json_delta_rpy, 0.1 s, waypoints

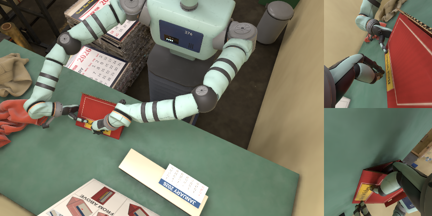R 533 -255 21, 7 94 -34, -88 -10 -47, 3, tips 12 26 104, 17 37 98, 2 45 102. L 557 -165 37, 3 -9 -100, -52 85 -9, 0, tips 12 -40 102, 20 -45 106, 2 -40 104. Base. Camera 749 175 904, -41 -15 -90, -40 92 2

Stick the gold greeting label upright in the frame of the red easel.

{"right": {"position": {"x": 0.0, "y": -1.0, "z": -0.1}, "rotation": {"roll": 0.2, "pitch": -0.5, "yaw": 0.2}, "grip": 0.00, "thumb": {"thumb_x": 6.1, "thumb_y": 10.3, "thumb_z": -3.1}, "index": {"index_x": -0.7, "index_y": -6.2, "index_z": -4.0}, "middle": {"middle_x": 2.0, "middle_y": -3.0, "middle_z": 2.0}}, "left": {"position": {"x": -4.1, "y": 13.6, "z": -2.7}, "rotation": {"roll": 0.1, "pitch": 0.1, "yaw": 2.0}, "grip": 0.01, "thumb": {"thumb_x": -0.6, "thumb_y": 0.8, "thumb_z": 0.3}, "index": {"index_x": -0.1, "index_y": 0.2, "index_z": 0.0}, "middle": {"middle_x": -0.1, "middle_y": -0.6, "middle_z": 0.3}}, "base": {"forward": 0.5, "left": 0.7, "turn_left": 0.0}}
